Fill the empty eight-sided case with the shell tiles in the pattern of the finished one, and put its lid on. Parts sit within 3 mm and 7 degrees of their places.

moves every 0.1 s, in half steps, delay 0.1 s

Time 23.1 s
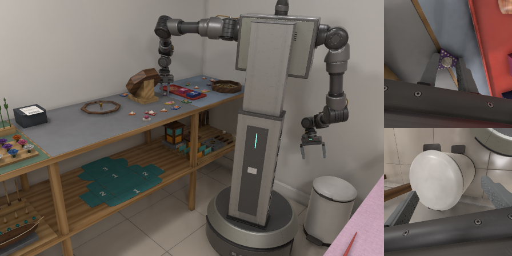C524 R695727656516590460418535546110e691638615 L462662747501600494598500518030e466549707

L504468507500498500500
L509442520500494500497
L528438553500478500500
L546452585500458500500
L563474607500446500500
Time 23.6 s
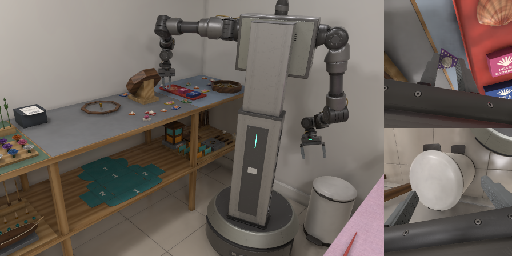C524 R695727656516590461418535546110e691638615 L468650757502600495594500533030e467548710

L573492613500442500500
L582500608500440500500
L586500599500440500500
L595500591500442500500
L602500582500442500500e568512572
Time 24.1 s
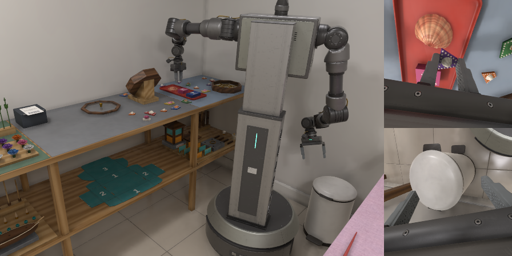C524 R695727656516590460418535546110e691638615 L489649785505600496563500578030e482553733

L609500571500440500500e566508564
L617498560500440500500
L623498543500440500500
L627500529500440500500
L629500512500442500500
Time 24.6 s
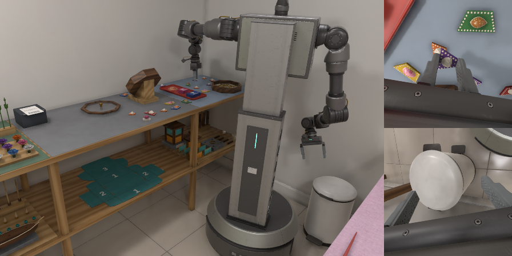C524 R695727656516590460418535546110e691638615 L524649800506600499508500600030e499556747

L632500501500440500500
L631500488500440500500
L631500476500440500500
L625502466500440500500e551514524
L623506458500440500500e554516522
